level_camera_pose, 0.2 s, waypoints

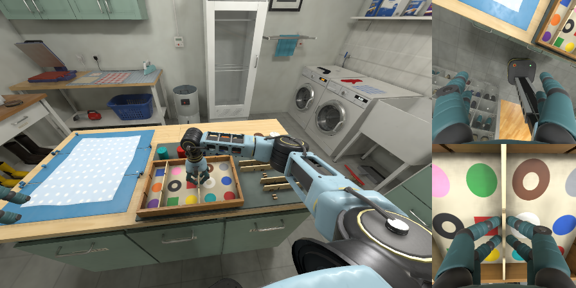R -75 536 377, 2 100 -1, 99 -2 12, 7, tips 19 -12 129, 19 11 130, -19 11 130, -19 -12 130. L -402 243 83, 0 100 0, 89 0 45, 112, tips 19 66 131, 19 -66 131, -19 -66 131, -19 66 131. Base. Head -26 41. Camera 582, 0 66 75, 100 0 0
R481634344502600499599498512007t500500500i500500500m500500500r500500500 L399561271500600500589500545112t500500500i500500500m500500500r500500500 B500500500 E500500

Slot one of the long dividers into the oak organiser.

R481633344502600499599498512010t500499501i500502500m500503500r500498500
